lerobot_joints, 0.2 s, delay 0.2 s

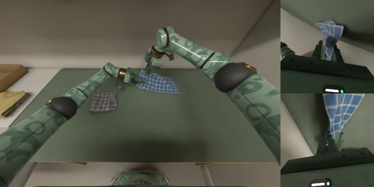R joints 95 13 -73 58 -126 95 91, 668 -41 901, 14 32 -94, -96 -20 -21, 8. L joints 71 13 -54 51 -82 73 -85, 642 -21 857, 2 -95 -32, 96 11 -27, 29. Torso joints 223. Base. Head 0 50. Camera 195 0 1252, 64 0 -77, 0 -100 0
{"right_j1.pos": 94.8, "right_j2.pos": 12.8, "right_j3.pos": -73.1, "right_j4.pos": 58.3, "right_j5.pos": -125.6, "right_j6.pos": 95.0, "right_j7.pos": 90.9, "right_grip.pos": 7, "left_j1.pos": 70.7, "left_j2.pos": 13.1, "left_j3.pos": -53.6, "left_j4.pos": 50.9, "left_j5.pos": -82.3, "left_j6.pos": 73.2, "left_j7.pos": -84.8, "left_grip.pos": 26, "t1.pos": 223.4, "forward.pos": 0.0, "left.pos": 0.0, "turn_left.pos": 0.0, "pan.pos": 0.0, "tilt.pos": 50.1}

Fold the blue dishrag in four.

{"right_j1.pos": 94.8, "right_j2.pos": 12.8, "right_j3.pos": -73.1, "right_j4.pos": 58.3, "right_j5.pos": -125.6, "right_j6.pos": 95.0, "right_j7.pos": 90.9, "right_grip.pos": 4, "left_j1.pos": 71.3, "left_j2.pos": 12.5, "left_j3.pos": -53.6, "left_j4.pos": 48.9, "left_j5.pos": -82.1, "left_j6.pos": 74.1, "left_j7.pos": -86.1, "left_grip.pos": 13, "t1.pos": 223.4, "forward.pos": -0.1, "left.pos": 0.0, "turn_left.pos": 0.0, "pan.pos": 0.0, "tilt.pos": 50.1}
